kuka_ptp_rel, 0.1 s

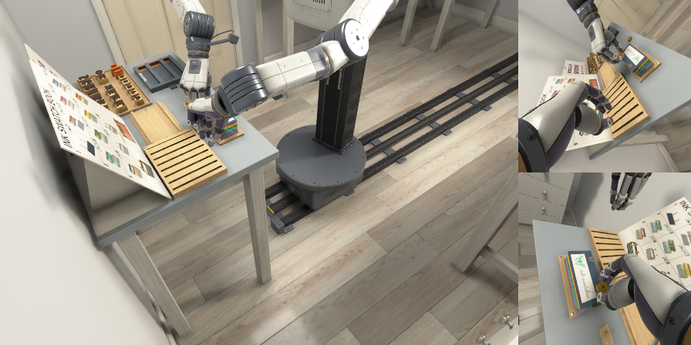R joints 87 29 -96 95 62 -53 43, 600 -17 871, 0 1 -100, 84 55 0, 17, tips 15 30 124, 23 61 125, 6 62 125, -11 43 56, -22 41 51. L joints 78 15 -36 28 84 -91 -102, 731 168 938, 27 -17 -95, 23 97 -11, 13, tips 15 -33 125, 24 -60 125, 7 -61 126, -10 -40 66, -21 -39 60. Torso joints 624. Base. Camera 1077 716 1467, -46 -51 -72, -69 72 -6

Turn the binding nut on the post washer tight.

R: PTP_REL {A1 -0.53, A2 -2.42, A3 0.53, A4 0.21, A5 -4.10, A6 -8.05, A7 12.48}
R: GRIP(2.4)
L: PTP_REL {A1 0.03, A2 -0.02, A3 0.00, A4 -0.09, A5 0.00, A6 0.00, A7 -0.06}
L: GRIP(13.6)
